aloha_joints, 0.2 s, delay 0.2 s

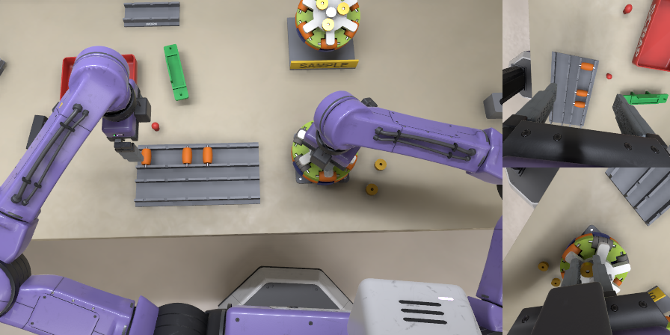R joints 99 22 96 103 -40 -119 -25, 424 -3 97, 0 0 -100, 55 84 0, 24. L joints 145 72 55 107 -23 -129 -7, 438 365 175, 0 0 -100, 100 7 0, 94. Torso joints 580. Base. Camera 142 132 963, 29 1 -96, 5 -100 0
[2.528, 1.254, 0.967, 1.863, -0.409, -2.256, -0.123, 1.00, 1.726, 0.384, 1.667, 1.792, -0.692, -2.082, -0.429, 0.25, 0.580, 0.000, 0.000, 0.000]

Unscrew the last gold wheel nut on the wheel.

[2.529, 1.254, 0.967, 1.864, -0.408, -2.257, -0.122, 1.00, 1.520, 0.379, 1.876, 1.818, -0.667, -2.361, -1.257, 0.22, 0.579, 0.000, 0.000, 0.000]
